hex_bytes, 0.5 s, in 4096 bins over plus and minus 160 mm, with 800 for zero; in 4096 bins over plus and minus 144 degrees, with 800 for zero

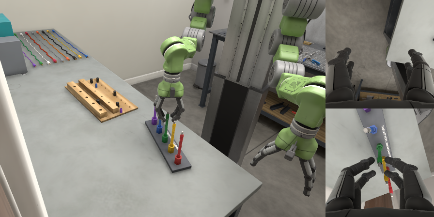R 62 517 748, 1 99 -10, 100 0 10, 21, tips 19 -19 146, 18 19 147, -18 19 146, -18 -18 147. L 379 493 469, 0 100 0, -76 0 65, 126, tips 18 74 147, 18 -74 147, -18 -74 147, -18 74 147. Base. Camera 670, 4 54 84, 100 -8 0

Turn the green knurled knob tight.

8728CF8107D6840490D4D800800800800800800800800800800800800800800800800800800000800800800800800800800800800800800800800800800
